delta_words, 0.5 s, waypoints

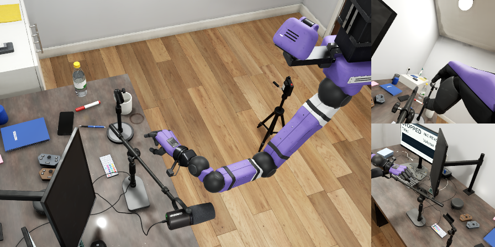R -46 1269 951, -62 68 39, -39 -70 60, 22, tips 15 19 122, 15 76 123, 7 36 86, -8 31 78, -18 32 70. Base. Camera 2415, 6 77 64, 100 -7 0

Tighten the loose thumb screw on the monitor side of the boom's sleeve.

R right 4 up 5 away 3 tipaway 0 close 1t500500500i500499500m500500500r500500500l501501500 B500500500
